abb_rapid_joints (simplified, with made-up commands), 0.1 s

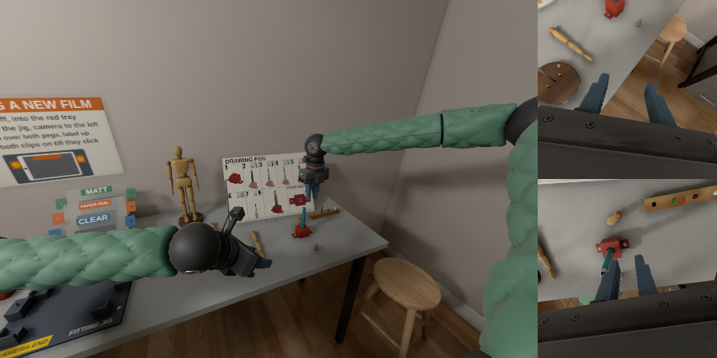R joints -39 117 32 107 107 -74 31, 704 -495 162, 0 0 -100, 0 -100 0, 22. L joints 87 26 -88 136 -128 58 51, 504 -182 157, 28 -69 -67, -93 -37 0, 51. Torso joints 542. Camera 144 -43 555, 82 -39 -41, -42 -91 0
T_ROB_R: MoveAbsJ [-39.0,117.5,32.1,107.5,107.3,-74.2,31.3], v10, fine, tool0;
T_ROB_R: g_MoveTo 22.4;
T_ROB_L: MoveAbsJ [86.5,25.9,-88.5,135.9,-128.4,58.3,51.4], v10, fine, tool0;
T_ROB_L: g_MoveTo 51.2;
Set_torso [542.3];

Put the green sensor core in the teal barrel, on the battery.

T_ROB_R: MoveAbsJ [-41.3,117.0,31.3,102.4,107.0,-73.2,26.2], v300, fine, tool0;
